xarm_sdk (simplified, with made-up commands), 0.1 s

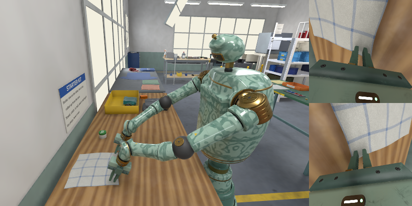R 635 -118 820, 43 1 -90, 90 -1 43, 13. L 633 104 820, 42 0 -91, -91 1 -42, 13. Base. Camera 486 799 1518, -9 -93 -36, -100 8 2
right.set_servo_cartesian([635.1, -118.2, 819.7, 154.7, -0.5, 89.8])
right.set_gripper_position(102)
left.set_servo_cartesian([632.9, 104.0, 819.6, -155.0, 0.2, -90.5])
left.set_gripper_position(103)
base.move(0.0, 0.0, 0.0)

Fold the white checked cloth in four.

right.set_servo_cartesian([632.0, -118.8, 818.1, 154.8, -0.5, 89.8])
right.set_gripper_position(103)
left.set_servo_cartesian([629.0, 104.2, 817.5, -155.0, 0.2, -90.5])
left.set_gripper_position(104)
base.move(0.0, 0.2, 0.0)
